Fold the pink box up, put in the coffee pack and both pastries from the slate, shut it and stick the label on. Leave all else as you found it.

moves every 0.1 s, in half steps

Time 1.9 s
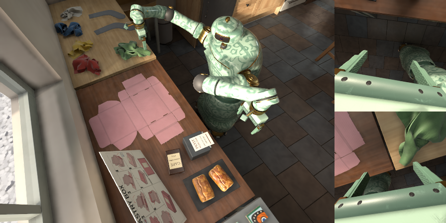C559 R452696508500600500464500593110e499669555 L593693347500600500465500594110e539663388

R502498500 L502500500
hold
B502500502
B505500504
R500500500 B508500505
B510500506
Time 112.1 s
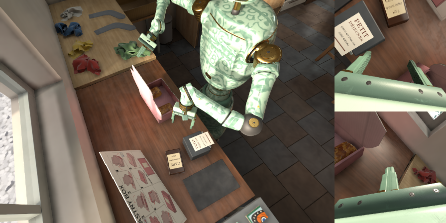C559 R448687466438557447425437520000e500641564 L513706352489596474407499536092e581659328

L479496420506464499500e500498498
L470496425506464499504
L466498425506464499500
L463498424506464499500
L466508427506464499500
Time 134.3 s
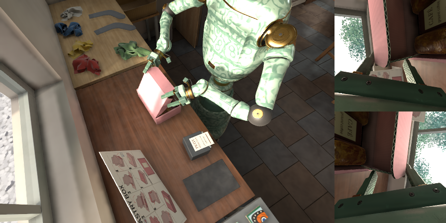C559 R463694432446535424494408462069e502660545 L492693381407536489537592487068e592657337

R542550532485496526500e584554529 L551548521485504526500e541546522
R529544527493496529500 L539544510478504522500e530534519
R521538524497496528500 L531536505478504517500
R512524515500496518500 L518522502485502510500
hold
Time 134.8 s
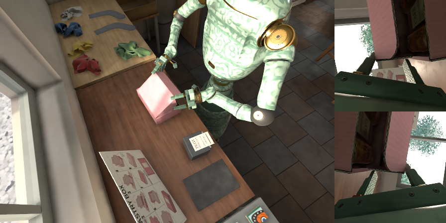C559 R471704439443517419517407468069e519671549 L501703384402518488521593471068e599665341

hold
hold
R480490534
R460472561
R465436548
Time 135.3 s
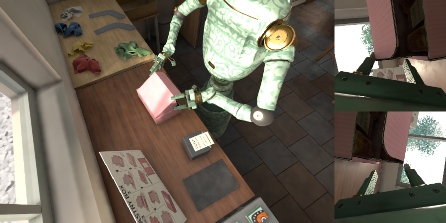C559 R467701445443517420517407468068e519667554 L501703384402517488520593471068e599665342

R481408510
R492410479509498493500
R496430462520494484500
R496458448527490475500
R500490430533488470500
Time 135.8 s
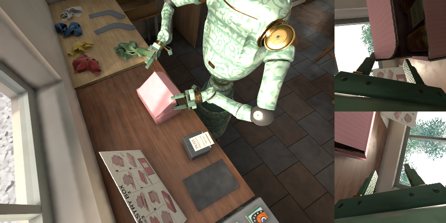C559 R463683440449532420509410458068e501649554 L501703384402517488520593470068e599665342

R507514413537486468481
R507524403540486465500
R509528400542484463462
R512538404542484461500
R513550414540486463477
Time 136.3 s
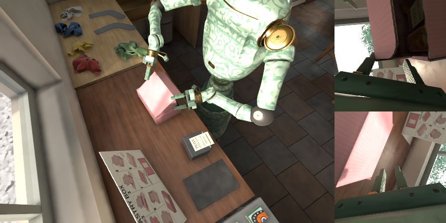C559 R465690415474570434492430429024e482641524 L501703384402517488520593471068e599665342

R513564438535488470500
R514572462526490477500
R512566481513496487500
R509548489
R506532495
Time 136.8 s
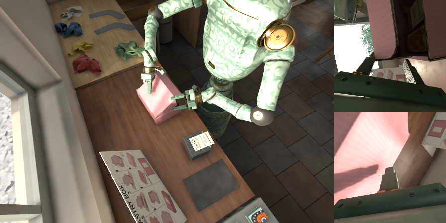C559 R468706405492585448487447416000e480643504 L501703384402517488520593471068e599665342

R504518500 L510496497
R502508502 L539484488
L567470489502502500500
L576458516508506495500
L568454551515510490484
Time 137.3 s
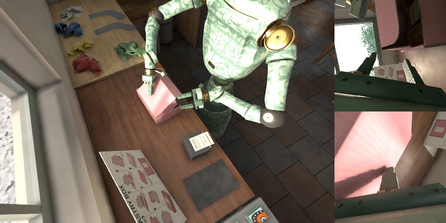C559 R468709405491585447487447416000e481644504 L512698384402520490521594472068e608661337

L549460581523514487500e510492495
L520472594527516487460e479506506
L482492594527518487466e448518518
L450508592525518487477
L435516586521514488500
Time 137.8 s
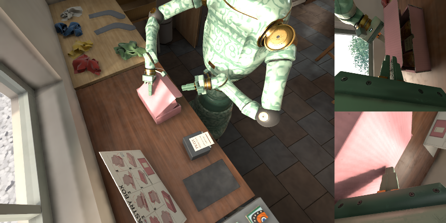C559 R469709405492585447487447416000e481644504 L514694406405531509530595489000e601664340

L440522573515508490500
L458536539508504495500
R500502500 L475544507e481508514
R502504502 L483544490
R502504502 L481538488
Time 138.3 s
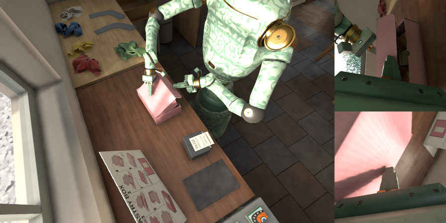C559 R468709405492585447487447417000e481645504 L503703415407534515533594495000e591668347

R502504502 L476534486
R502506502 L472528483
R504508502 L474522483
R504508504 L478516484
R504512504 L483514490
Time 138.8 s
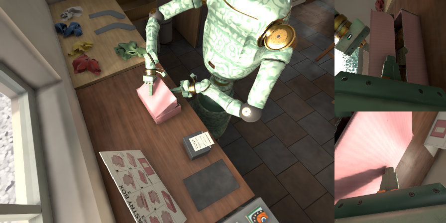C559 R469710405491584447487446417000e481645504 L498709412407534515534594495000e590669348

R507516505 L489516493
R509522505 L498518500500500500500
R509524505 L504516502
R507526505 L506512503
R506526503 L506510503
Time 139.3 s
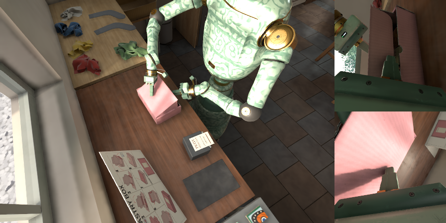C559 R470712406491584446487446417000e482647505 L497715411407535516534594495000e590670350

R504522504
L498498500
hold
R502516502
L496494498
R502518500 L493490495
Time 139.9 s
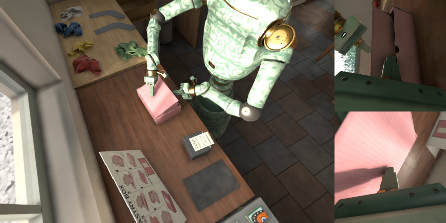C559 R470713406491584446487446417000e482647505 L498716412408535516534594495000e591671350

R504522500
R504526500 L496494496
R504528502 L512494497e505496493
R506526503 L545482485
R506522503 L573474466498496504500
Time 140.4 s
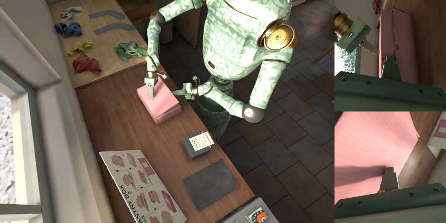C559 R471716406492584447486446417000e482648504 L504713410407534515534594495000e593670348

R504518504 L580474441499486506500
R508512499 L574476425499480508500e585482469
R524518497 L570476418499478510500e581476471
R536520496 L569480414499476510510e582472475
R528518495 L573484416499476510500e580472481
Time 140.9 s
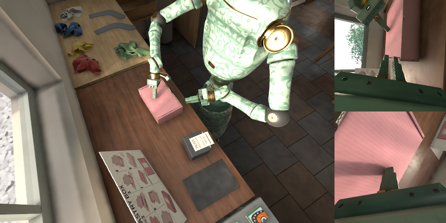C559 R475719405491584447487446417000e483650504 L523708390404528498528596499010e615664339

R516518498 L578490419499476510506e577470486
R508520499 L581502427499476510500e572476492
L585510430499476510508e566478499
R508508499 L587514430499476510500e561478501
R506494503504500496500 L587514432499476510503e553478502
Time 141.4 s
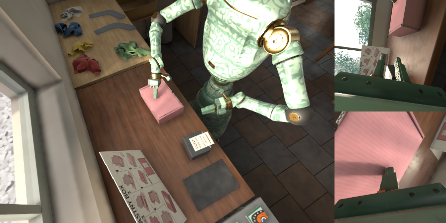C559 R475719405491584447487446417000e484651504 L543709373404521480521598503024e633657337

R497470512505506493500 L587516432499476510500
R488454521507512491500e483462512 L585516430499476508500
R484458524508520485500 L570520422499482506500
R484478524510526481500 L547524414498488504500
R483488524512528481500 L515526412
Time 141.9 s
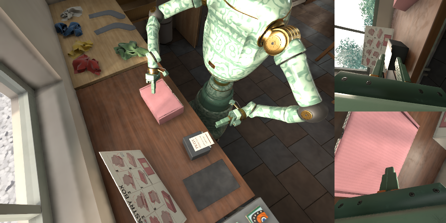C559 R472711411493589455467455417000e481644506 L562715351408514464513599505027e642651337

R481490526512528481500 L489524421
R483490526512528481500 L477520440
R485490526514528480500 L480514460
R485490526514528480500 L490508479
R485492526512528481500
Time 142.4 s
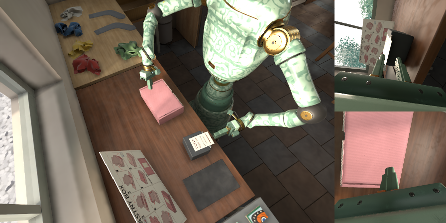C559 R468708418499594466440472425000e479640506 L558719339408514464513599505027e640650336

R483492526512528481500
R483492526512528481500
R485492526512528481500
R485492526512528481500
R485492526514528480500
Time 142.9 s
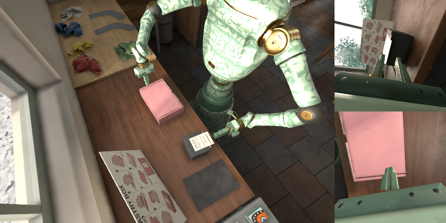C559 R464707424507596475421490439000e478636506 L558719339408514464513599505027e640650336

R486492522512524483500
R491494513507514491500
hold
R500500502500500500500
hold
L494498499
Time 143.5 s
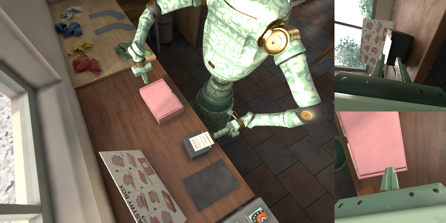C559 R462706427512597479414500448000e478635505 L558719339408514464513599505027e640650336

L475496493
L458494486500502500500
L458498484
L466498488
L481500492
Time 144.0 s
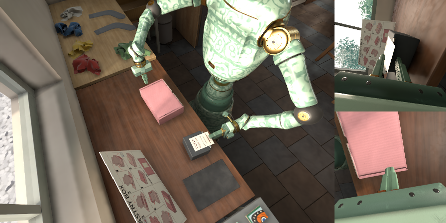C559 R462706427512597479414500448000e478635505 L549718336408514465513599505027e637652336

L492498497500500500473e489500495
L496500498
hold
L500500500
L500486502
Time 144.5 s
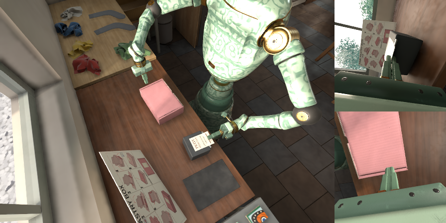C559 R462706427512597479414500448000e478635505 L548718336407514465513599505000e635651335

L503446508
L501416524
L490422555500498502500
L475446581500496502500
L464468596500494502500
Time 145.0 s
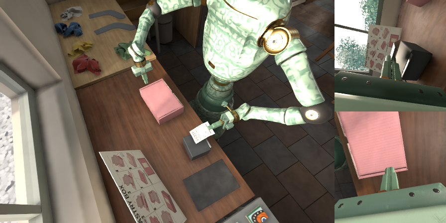C559 R462706427512597479414500448000e478635505 L546702346408514463513599506000e638646333

L459482599498494500500e460570524
L453490600500494500500e449582534
L444494597500492500500e443588546
L436496592500492502500e436590557
L431498586500494500500e431582564
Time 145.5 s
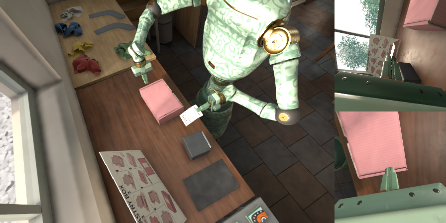C559 R462706427512597479414500448000e478635505 L534700369411514457513599506000e625668344

L426502580500494500500e427574568
L422504577500494500500e424566575
L419504573500494500500e422554579
L419506571500494500500e420544581
L417506573502494500500e418532581
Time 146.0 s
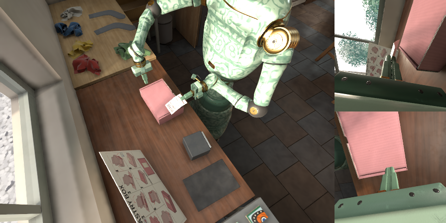C559 R462706427512597479414500448000e477635505 L511701391414513451512599506000e605684364

L419508573
L423504567
L430506560
L445504548
L463504534
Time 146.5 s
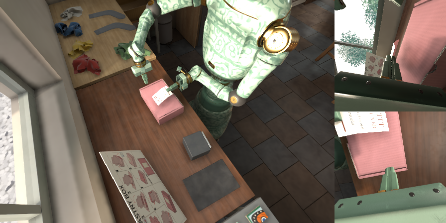C559 R462706427512597479414500448000e478635505 L492702408415514450512599507000e587687382

L484502516
hold
L500500500
hold
L497502506
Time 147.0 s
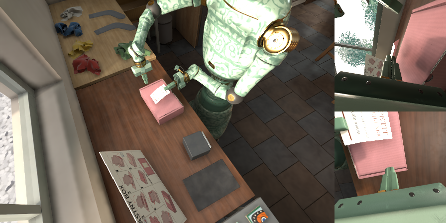C559 R462706427512597479414500448000e478635505 L490703410414514450512599507000e585687385

L490508519
R507498489 L485516530e477496531
R522500461 L490524521e483498524
R535502434500502500500 L497528506e493500513
R544506421 L502530500500500500500e499502510
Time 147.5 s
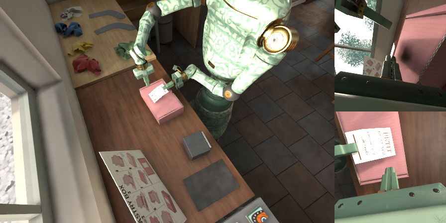C559 R465706422513597479414500448000e478636499 L487707414415514450512599507000e582686390

R540512425 L504530500e499502510
R532528442 L504530504e501502508
R524540459 L504524504
R516542476 L502512502
R509534487
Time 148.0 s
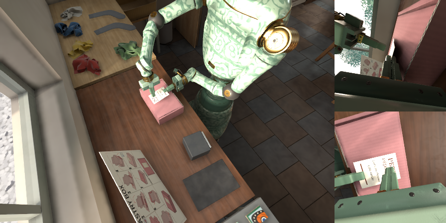C559 R473713406513597479414500449000e482641485 L488714414415514450512599507000e582687392

R504520496
hold
hold
hold
R500504500
R500514500
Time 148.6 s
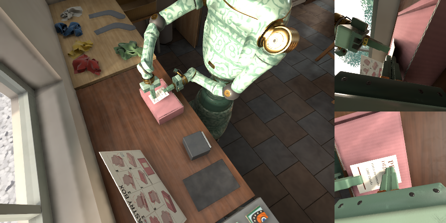C559 R474717405512597479414500449000e483642484 L488714414414514450512599507000e582687391

R502516498
R502512498
R502508500
R502506500
hold
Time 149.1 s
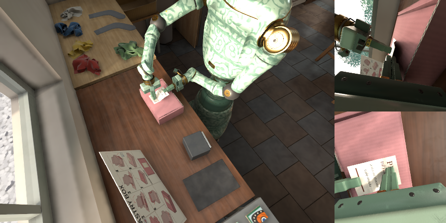C559 R474719405512597479414500449000e484643484 L488714414415514450512599507000e582687391

hold
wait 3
L502500502500500500513
L510498503
L538492498
L567484489502504498500
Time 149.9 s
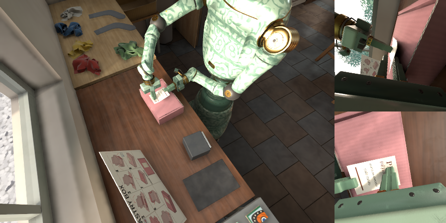C559 R474719405513597479414500449000e484643484 L490714414415514450512599507013e585687390

L575478468502514496500
R500504500 L560474439501522494508e555484381
R502492502 L548472426503526492500e548464366
R511482509 L546470425503526490515e548448368
R543480527 L546466425501526490500e549432374
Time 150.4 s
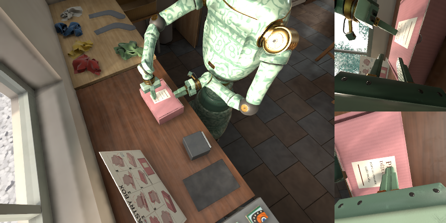C559 R475717405512597479414500449000e483643485 L506707401408522467521598507036e600682362

R573490546 L546464425501526490516e551418380
R562506537 L544464425501528490500e554406387
R530518517 L542466425503528492511e557398399
R510520503 L539468429503524492500e558398419
R502516502 L533470438501522492507
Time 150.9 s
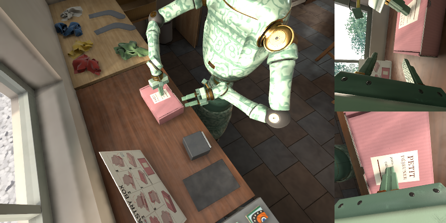C559 R486719412512597479414500449000e481643493 L518699382405531489531595503063e614659335

R500508502 L527474453501518494500
R500506502 L520482464502514496500
R500496502 L510490479
R500482504 L503496494
R495450513
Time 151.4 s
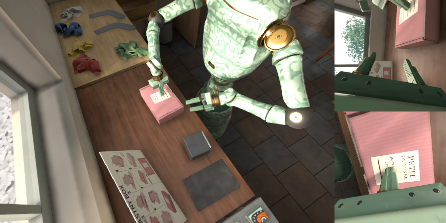C559 R486718412512597479414500449000e481643493 L522695374406534499534594501070e622647329

R493426527500500500517
R487424546
R483436564502500500527
R480446577 L500500500
R478452579500500498518
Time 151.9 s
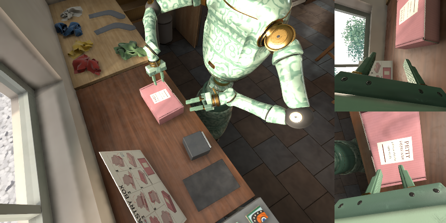C559 R482701425511597479414499449041e477632508 L522695374406534499534594501070e622647329

R480458575
R483464568502500498510
R488472554
R490478539
R494488523
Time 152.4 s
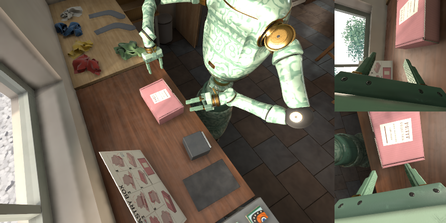C559 R478693440512597479414500449070e478627523 L522695374406534499534594501070e622647329

hold
hold
hold
hold
hold
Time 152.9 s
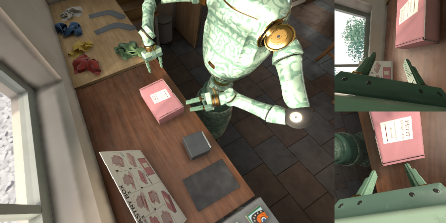C559 R477692442513597479414500449070e478627524 L522695374406534499534594501070e622647329

hold
hold
hold
hold
hold
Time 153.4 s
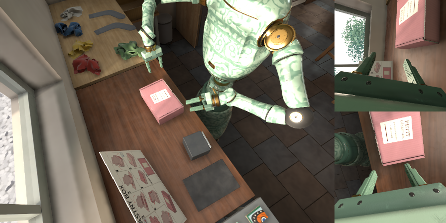C559 R477692442513597479414500449070e478627524 L522695374406534499534594501070e622647329

done
